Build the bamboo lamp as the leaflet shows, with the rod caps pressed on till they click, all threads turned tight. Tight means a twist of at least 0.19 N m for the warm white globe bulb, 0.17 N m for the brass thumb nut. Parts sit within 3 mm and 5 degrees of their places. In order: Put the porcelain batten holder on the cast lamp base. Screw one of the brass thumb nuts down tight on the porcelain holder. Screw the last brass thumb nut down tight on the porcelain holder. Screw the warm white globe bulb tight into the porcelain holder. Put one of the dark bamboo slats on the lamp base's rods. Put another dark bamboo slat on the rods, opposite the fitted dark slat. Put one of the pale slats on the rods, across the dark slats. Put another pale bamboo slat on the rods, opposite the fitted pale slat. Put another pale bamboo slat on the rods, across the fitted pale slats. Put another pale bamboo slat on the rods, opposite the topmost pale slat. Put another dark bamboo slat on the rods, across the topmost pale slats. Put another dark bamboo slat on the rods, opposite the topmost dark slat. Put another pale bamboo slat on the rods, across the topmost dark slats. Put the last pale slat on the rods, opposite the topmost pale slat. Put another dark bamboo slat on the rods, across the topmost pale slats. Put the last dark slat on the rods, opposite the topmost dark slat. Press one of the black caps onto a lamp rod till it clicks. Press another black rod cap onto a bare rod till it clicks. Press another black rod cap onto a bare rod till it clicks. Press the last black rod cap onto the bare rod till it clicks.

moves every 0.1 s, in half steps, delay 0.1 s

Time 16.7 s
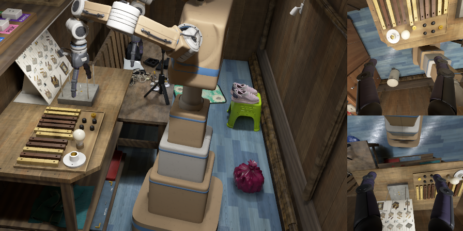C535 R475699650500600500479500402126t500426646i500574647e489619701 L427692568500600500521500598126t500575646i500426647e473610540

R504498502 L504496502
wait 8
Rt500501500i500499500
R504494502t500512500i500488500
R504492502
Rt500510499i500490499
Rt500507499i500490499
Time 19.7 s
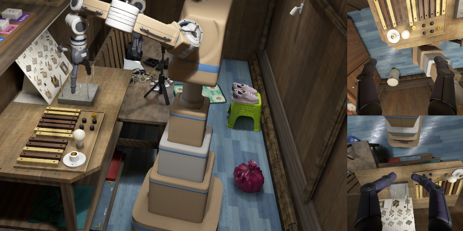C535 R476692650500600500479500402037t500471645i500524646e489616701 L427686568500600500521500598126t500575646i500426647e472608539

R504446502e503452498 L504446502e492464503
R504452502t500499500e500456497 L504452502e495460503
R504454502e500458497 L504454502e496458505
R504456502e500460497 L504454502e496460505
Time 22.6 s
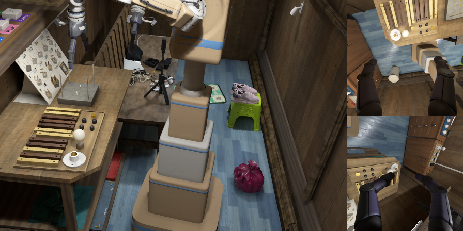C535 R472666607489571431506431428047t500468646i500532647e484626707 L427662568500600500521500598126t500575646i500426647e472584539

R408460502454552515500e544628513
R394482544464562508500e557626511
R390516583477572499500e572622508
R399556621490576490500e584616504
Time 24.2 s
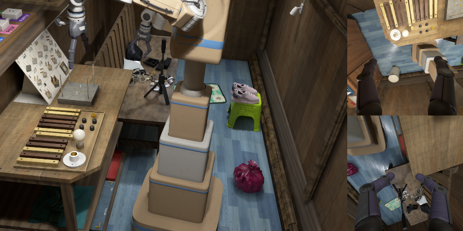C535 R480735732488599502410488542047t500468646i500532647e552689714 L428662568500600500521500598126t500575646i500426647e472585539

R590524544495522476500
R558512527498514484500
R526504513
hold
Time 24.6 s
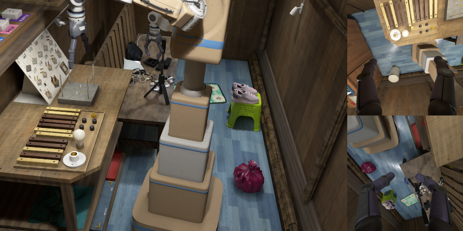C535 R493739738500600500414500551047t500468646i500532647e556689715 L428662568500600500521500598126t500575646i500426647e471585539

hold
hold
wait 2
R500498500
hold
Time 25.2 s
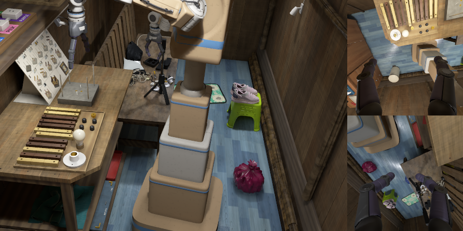C535 R493739738500600500414500551047t500468646i500532647e557689716 L427662568500600500521500598126t500575646i500426647e471585539

hold
hold
B500500502
B500501507
B500502515
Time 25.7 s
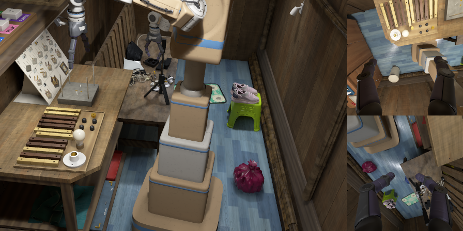C535 R493739738500600500414500551047t500468646i500532647e556689716 L428662568500600500521500598126t500575646i500426647e472585539

B500504523
B501505531
B501505538
B501506546
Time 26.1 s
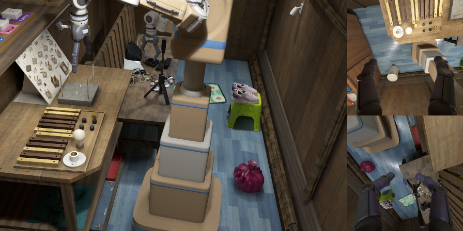C535 R487739733500600500411500546047t500468646i500532647e551689715 L432662559500600500515500599126t500575646i500426647e478585533

B500508552
B500508557
B501509564
B501510569
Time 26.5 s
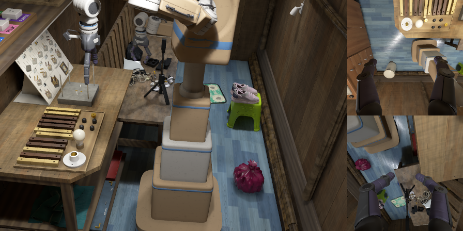C535 R473739720500600500405500532047t500468646i500532647e540689712 L445662540500600500500500600126t500575646i500426647e495585521

B501511575
B500511577
B500512582
L504496502 B501512584
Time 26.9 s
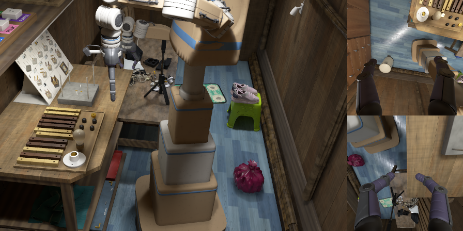C535 R457739699500600500401500511047t500468646i500532647e524689705 L468662517500600500479500598126t500575646i500426647e520585509

B501512584
B501513586
B501512585
B500512584
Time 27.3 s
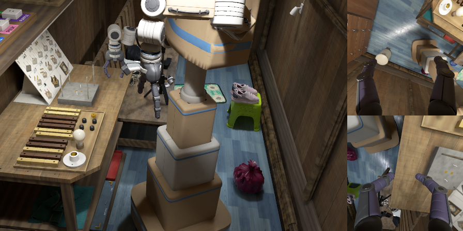C535 R445739670500600500401500486047t500468646i500532647e508689692 L501662496500600500455500589126t500575646i500426647e554585501

B500512585
B501512584
B501512580
B500512577
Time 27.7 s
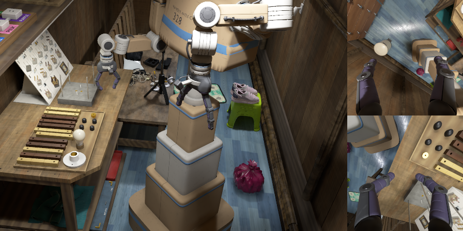C535 R440739635500600500409500459047t500468646i500532647e494689672 L542662484500600500432500573126t500575646i500426647e595585504

B500510571
B501509568
B501509564
B500508556
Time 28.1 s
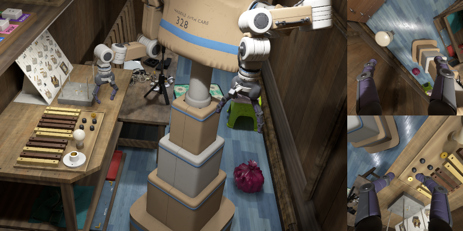C535 R443739609500600500419500441047t500468646i500532647e488689657 L574662482500600500418500558126t500575646i500426647e621585513

B500507550
B501507543
B501506537
B500504530
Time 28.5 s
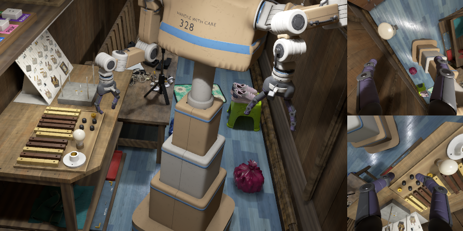C535 R448739594500600500427500431047t500468646i500532647e486689649 L594662485500600500412500547126t500575646i500426647e634585519

B500503522
B500502514
hold
B505499501
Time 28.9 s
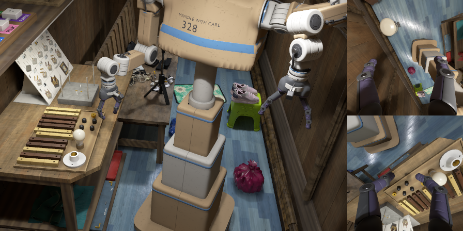C535 R451739586500600500432500426047t500468646i500532647e486689643 L604662487500600500409500541126t500575646i500426647e642585524

B513496500
B522492500
B530490499
B536488499
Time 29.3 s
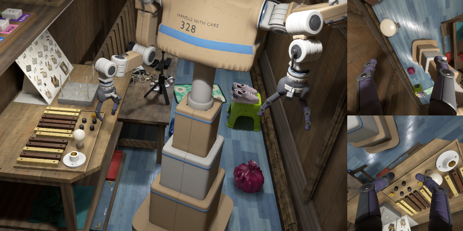C535 R448739582500600500433500426047t500468646i500532647e482689639 L602662484500600500408500540126t500575646i500426647e638585520

B538487500
B538487500
B536488500
B529490500
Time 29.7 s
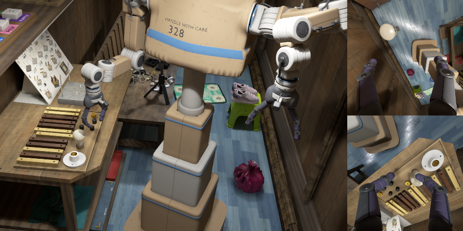C535 R436739569500600500432500426047t500468646i500532647e471689627 L590662471500600500409500540126t500575646i500426647e627585508

B521493500
B512496500
hold
hold
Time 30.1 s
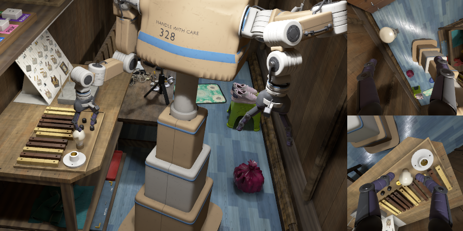C535 R430739562500600500432500426047t500468646i500532647e465689621 L583662464500600500409500540126t500575646i500426647e621585502

R501496502
hold
hold
hold
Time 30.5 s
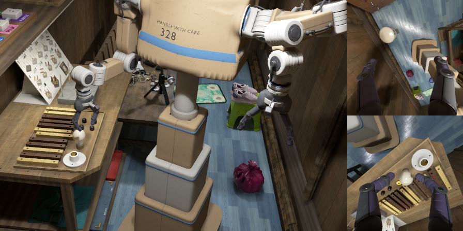C535 R430738563500600500432500426047t500468646i500532647e465689620 L584662464500600500408500540126t500575646i500426647e621585501

hold
hold
hold
hold
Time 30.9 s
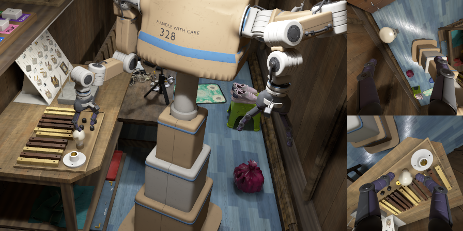C535 R430739562500600500432500426047t500468646i500532647e465689620 L583662464500600500409500540126t500575646i500426647e621585501

R491512491
R481530479
R467550464
R460562455
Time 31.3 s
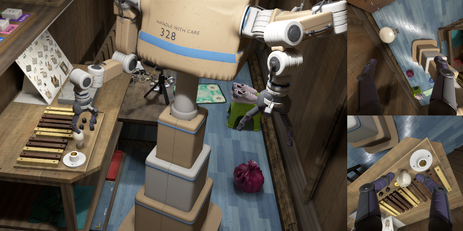C535 R428742560500600500432500426047t500468646i500532647e464689618 L584662464500600500409500540126t500575646i500426647e621585501

R463558455498498501500
R469548463
R478532476
R486520488
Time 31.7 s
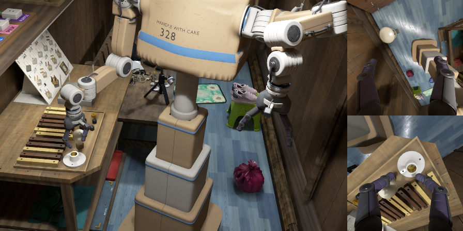C535 R421754551500600501433501426047t500468646i500532647e459688606 L583662464500600500409500540126t500575646i500426647e621585501

R491510494
R495504496
R496500498
R498500501
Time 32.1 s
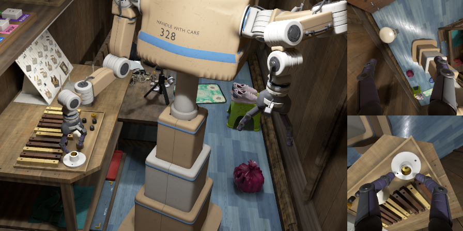C535 R419758548500600500433500426047t500468646i500532647e458687603 L584662464500600500409500540126t500575646i500426647e621585501

hold
hold
hold
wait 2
R500518503
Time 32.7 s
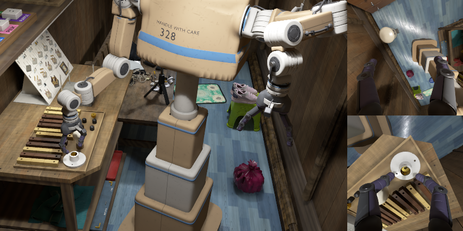C535 R419758548500600500433500426047t500468646i500532647e458687603 L583662464500600500409500540126t500575646i500426647e621585501

R498536501
R498542501
R498536501t500505500i500495500
R500524503
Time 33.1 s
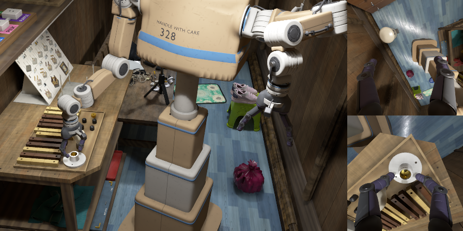C535 R418764548500600500433500426047t500468646i500532647e457686601 L583662464500600500409500540126t500575646i500426647e621585501

Rt500505500i500495500
Rt500505500i500495500
Rt500505500i500495500
Rt500501500i500499500
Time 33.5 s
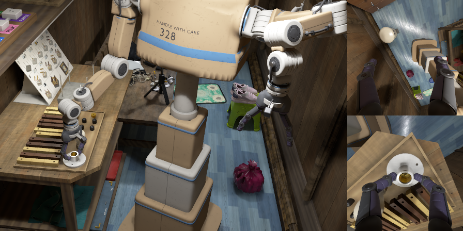C535 R418767548500600500433500426035t500474646i500526647e456686600 L583662464500600500409500540126t500575646i500426647e621585501

Rt500509497i500486495
Rt500518493i500473489
Rt500524490i500465484
R498490501i500467485
R500480503t500523491i500466485
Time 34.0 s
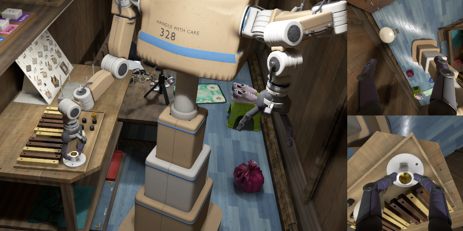C535 R418768548500600500433500426031t500476645i500524646e456686600 L583662464500600500409500540126t500575646i500426647e621585501

R500466503
R501454502
R501454502
R500462503
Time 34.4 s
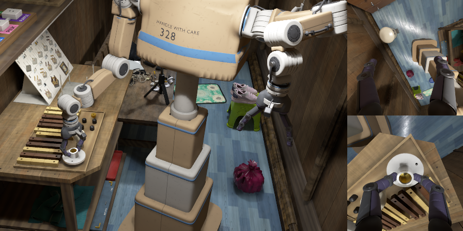C535 R418760548499600500433499426030t500476645i500524646e458687603 L583662464500600500409500540126t500575646i500426647e621585501

R500478503
hold
hold
R479500512
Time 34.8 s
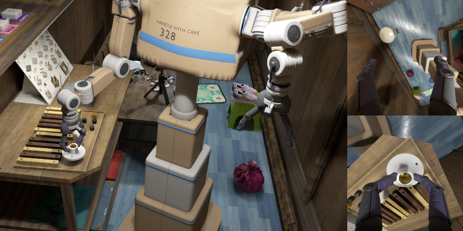C535 R418757548499600500433500426030t500476645i500524646e457687603 L583662464500600500409500540126t500575646i500426647e621585501

R459502524
R438504544499498498500
R425504563
R429502587500500500500
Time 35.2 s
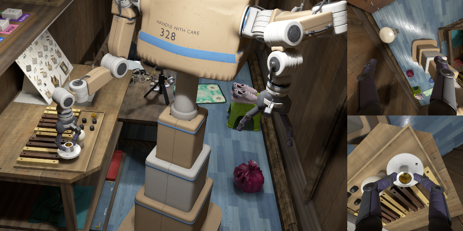C535 R411758553500600500433500425030t500476645i500524646e455687603 L584662464500600500409500540126t500575646i500426647e621585501

R445500605
R466496618
R482492620501502502500
R492490621
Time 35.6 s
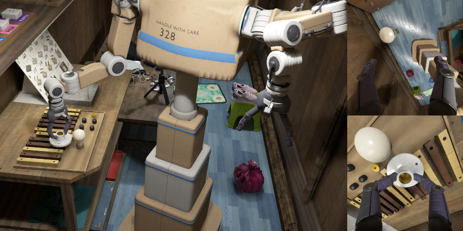C535 R399759573500600499434500425030t500476645i500524646e455688610 L583662464500600500409500540126t500575646i500426647e621585501

R495490621
R496490623502502499500
R496488623502504499500
R496488623
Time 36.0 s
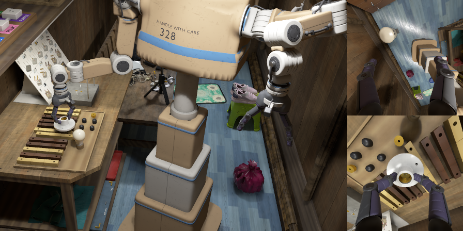C535 R397757599500600500433500426030t500476645i500523646e462689617 L583662464500600500409500540126t500575646i500426647e621585501

R496486623501502502500
R496486623
R496486616503502500500
R497488603
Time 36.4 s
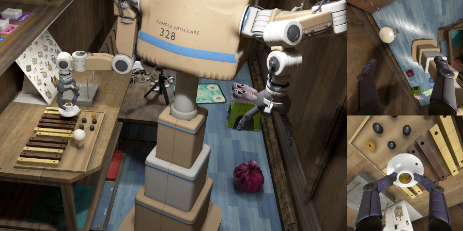C535 R396755625500600499431499427030t500476645i500523646e463689619 L583662464500600500409500540126t500575646i500426647e621585501

R497488583502502499500
R499490557
R499494537
R499494523
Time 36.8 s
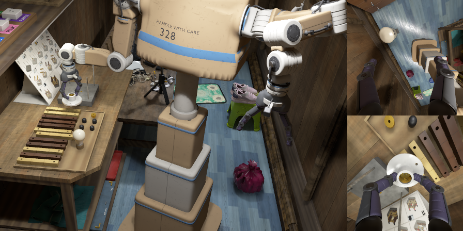C535 R396753643500600500431500428030t500476645i500523646e459689622 L583662464500600500409500540126t500575646i500426647e620585501

R499496513
R500496507
hold
R501496502
